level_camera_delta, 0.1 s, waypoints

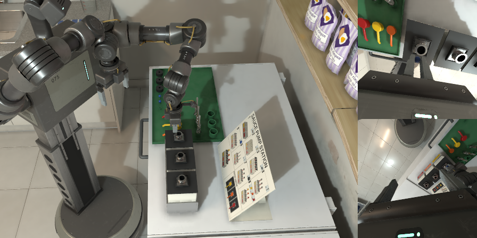R -236 892 945, 0 100 0, 58 0 82, 110. L -16 1204 1043, 1 100 0, 5 0 -100, 15. Base. Camera 1434, 0 74 67, 100 0 0

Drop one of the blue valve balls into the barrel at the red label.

R501500499 L506495423499500501498 B500500500
